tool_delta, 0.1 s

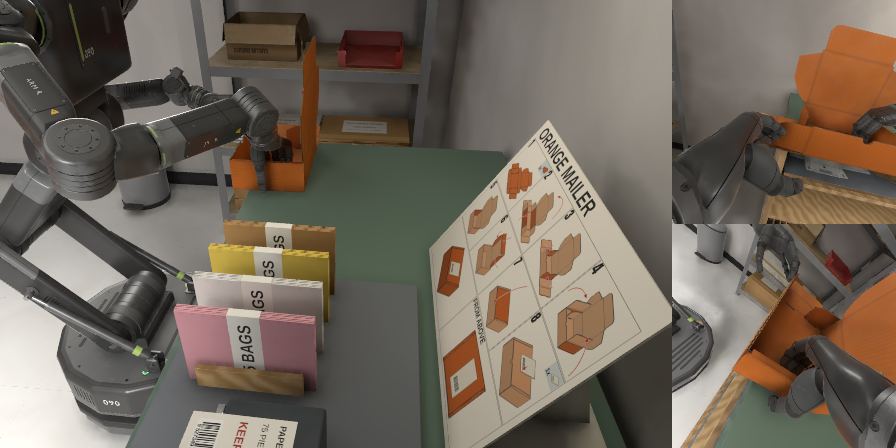R -151 532 955, 0 100 -3, 12 3 99, 51, tips 15 14 124, 21 81 125, 5 79 125, -12 81 122, -27 83 110. L -249 518 1207, 46 55 -70, -89 29 -35, 72, tips 15 -4 125, 21 -91 126, 4 -91 125, -12 -92 122, -27 -93 108. Base. Camera 1370, 0 56 83, 100 -1 0

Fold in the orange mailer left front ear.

R501498510503500500499t500501500i501498500m500501500r500499500l500499500 L506479516489490504480t501482499i500509500m500505500r500505500l500504501 B500500500
